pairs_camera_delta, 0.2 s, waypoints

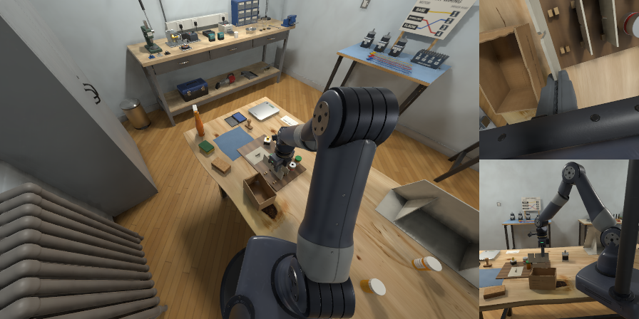R 185 46 781, 0 61 80, 82 -46 35, 2. Base. Camera 810, 0 -61 -79

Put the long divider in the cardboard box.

position x=-24 y=+10 z=-38 rotation rx=+0.0 ry=+3.1 rz=+4.0 grip=-2 | base forward=+0 left=+0 turn_left=+0.0
